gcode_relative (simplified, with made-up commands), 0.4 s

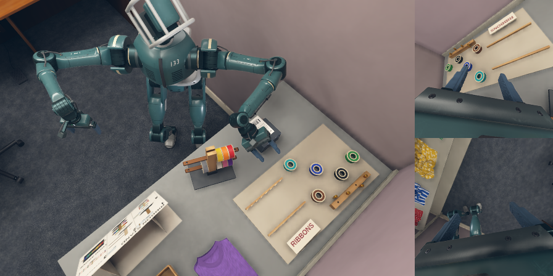R 432 -318 162, 0 0 -100, 0 -100 0, 110. L 510 492 190, 43 68 -60, 27 -73 -63, 69. Base. Camera 935 273 1274, -41 -4 -91, -6 100 -1

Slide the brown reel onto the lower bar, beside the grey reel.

T2 G91 G1 X36.2 Y75.0 Z-38.0 A-7.7 B-11.5 C3.8 S68.8
